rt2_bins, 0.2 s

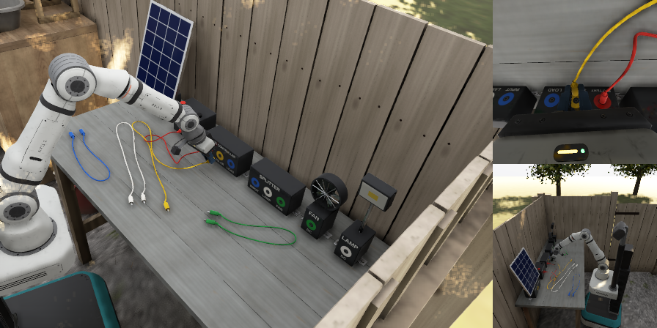R 681 17 54, 43 1 -90, -26 96 -11, 13. Base. Camera 166 -963 986, 43 63 -65, 87 -49 11

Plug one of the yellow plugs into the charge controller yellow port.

0 139 131 128 128 126 130 255 128 128 128
